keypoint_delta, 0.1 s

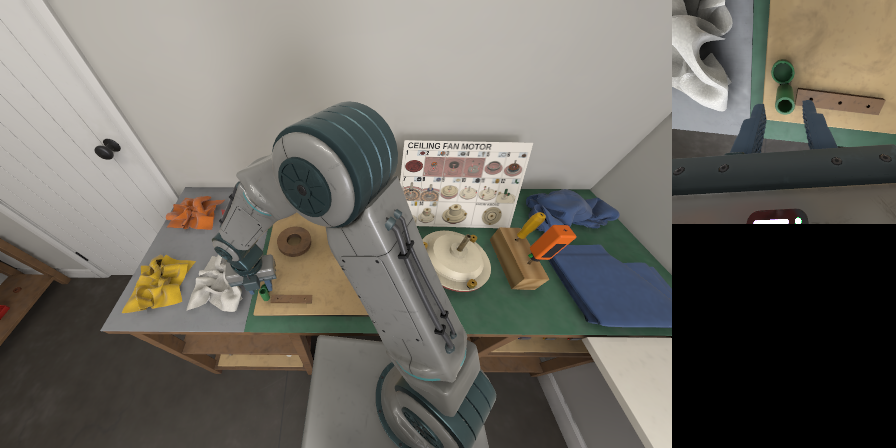R -208 637 302, 0 100 0, 98 0 21, 37. Base. Camera 717, 0 77 64, 100 0 0

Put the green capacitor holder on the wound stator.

R500502500495501499504501501 B500500500
